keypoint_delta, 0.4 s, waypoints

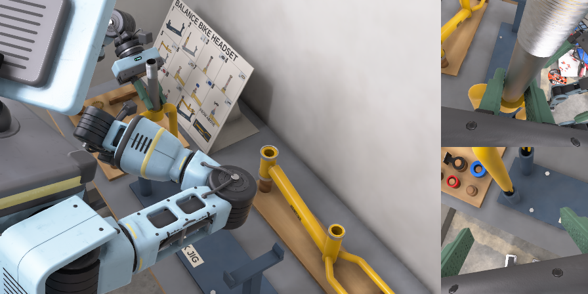R -200 1034 944, 18 88 44, 93 0 -38, 110. L -135 952 1045, 45 57 -68, -83 0 -55, 25. Base. Camera 1276, 2 73 69, 100 -2 0

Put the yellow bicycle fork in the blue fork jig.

R500500500 L500551501521499514479499486 B500500500
